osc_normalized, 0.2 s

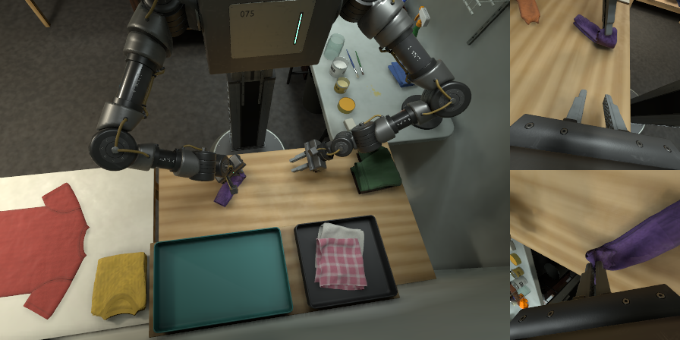R 342 -116 860, -20 39 -90, 39 -81 -44, 5. L 354 99 883, -3 -69 -72, -100 4 0, 31. Base. Camera 734 -165 1831, -37 11 -92, 16 99 5

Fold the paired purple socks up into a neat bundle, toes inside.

[0.019, -0.039, 0.029, 0.147, 0.072, 0.128, 1.00, 0.000, 0.000, 0.000, 0.000, 0.000, 0.000, 0.43, 0.000, 0.000, 0.000]
